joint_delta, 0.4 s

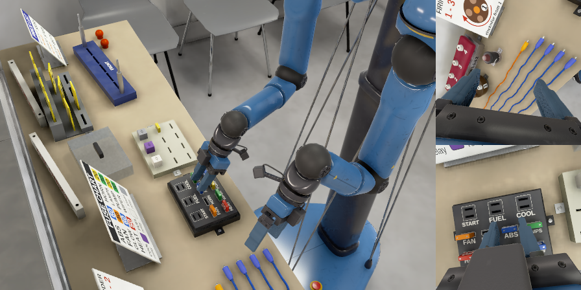R joints -27 -8 110 -13 -76 28, 462 -77 77, 49 0 -87, -1 -100 0, 36. L joints 8 -1 139 0 -108 102, 459 271 255, 50 7 -87, -81 -33 -49, 94. Torso joints 718. Base. Camera 846 779 1216, -32 -61 -72, -89 45 1

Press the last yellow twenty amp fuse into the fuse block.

R622473578559472373506 L500500500500500500500 B500500500
